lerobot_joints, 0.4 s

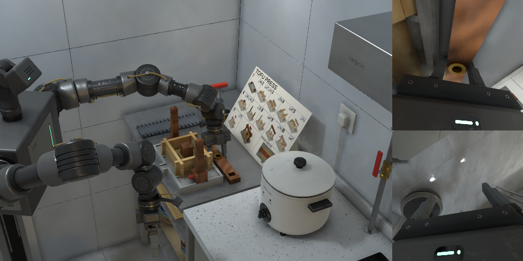R joints 126 17 -130 103 -73 17 150, 548 -266 137, 11 -31 -94, 23 -92 33, 110. L joints 97 24 -122 45 -59 33 -121, 709 334 15, 13 -23 -97, 87 49 0, 46. Torso joints 649. Base. Camera 777 -1365 1316, -8 82 -56, 100 9 0
{"right_j1.pos": 125.8, "right_j2.pos": 17.1, "right_j3.pos": -130.5, "right_j4.pos": 102.7, "right_j5.pos": -72.9, "right_j6.pos": 17.5, "right_j7.pos": 150.4, "right_grip.pos": 100, "left_j1.pos": 97.1, "left_j2.pos": 24.3, "left_j3.pos": -121.8, "left_j4.pos": 44.7, "left_j5.pos": -59.2, "left_j6.pos": 33.5, "left_j7.pos": -121.1, "left_grip.pos": 42, "t1.pos": 648.9, "forward.pos": 0.0, "left.pos": 0.0, "turn_left.pos": 0.0}

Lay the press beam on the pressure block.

{"right_j1.pos": 125.9, "right_j2.pos": 17.2, "right_j3.pos": -130.4, "right_j4.pos": 103.0, "right_j5.pos": -72.9, "right_j6.pos": 17.4, "right_j7.pos": 150.5, "right_grip.pos": 100, "left_j1.pos": 102.1, "left_j2.pos": 24.7, "left_j3.pos": -122.2, "left_j4.pos": 46.7, "left_j5.pos": -62.9, "left_j6.pos": 35.0, "left_j7.pos": -121.0, "left_grip.pos": 31, "t1.pos": 649.0, "forward.pos": 0.0, "left.pos": 0.0, "turn_left.pos": 0.0}
